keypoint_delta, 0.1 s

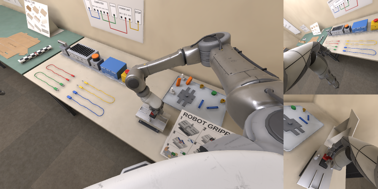R 72 599 327, 1 100 1, 85 0 -52, 12, tips 17 38 133, 26 66 135, 7 65 134, -11 47 60. L -505 356 205, 0 100 0, 30 0 -95, 104, tips 9 10 133, 25 -112 135, 6 -113 135, -11 -113 131. Base. Camera 727, 0 81 59, 100 0 0

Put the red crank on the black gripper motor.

R500517499507499493488499506t497534483i497481493m499482491r500500500 L501499501 B500500500
